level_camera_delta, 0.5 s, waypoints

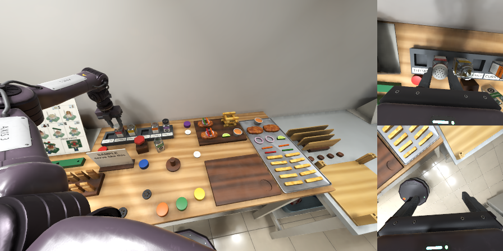R 581 352 33, 0 100 0, 94 0 -34, 110. L -416 508 518, 0 100 1, 99 0 16, 38. Base. Head 20 44. Camera 621, 0 70 71, 100 0 0

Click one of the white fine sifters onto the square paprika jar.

R500500501500500500500 L500503501500500499524 B500500500
